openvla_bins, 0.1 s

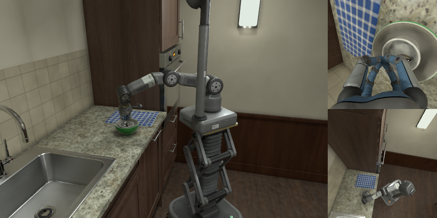R -232 55 1527, -5 62 79, -63 59 -50, 0, tips 0 -7 122, 7 0 120, 0 7 120, -8 0 122. Camera 702, 0 -93 -37

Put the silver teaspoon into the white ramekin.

128 132 129 128 128 128 0 128 128 128 128 128 128 128 128 128 128 128 128
